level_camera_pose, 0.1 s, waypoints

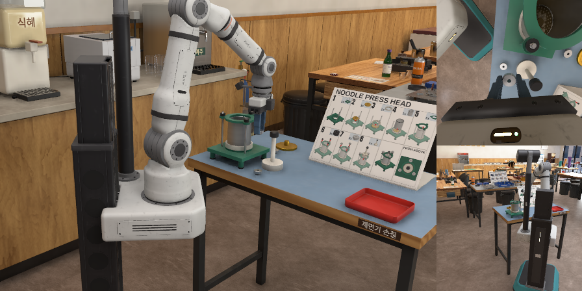R 157 497 1672, -1 100 0, 45 0 89, 29. Base. Camera 656, 1 32 95, 100 -3 0
R539624668499600500545500589029 B500500500

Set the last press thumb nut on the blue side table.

R544637661500600500565500576000
